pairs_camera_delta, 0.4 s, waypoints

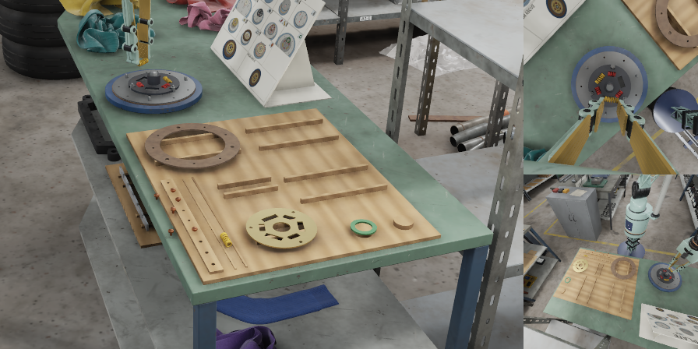R -314 -312 2138, -4 88 48, -49 40 -77, 33. Base. Camera 919, 4 -87 -50

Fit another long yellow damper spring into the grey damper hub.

position x=-5 y=+22 z=+27 rotation rx=+1.1 ry=+1.0 rz=+0.8 grip=-33
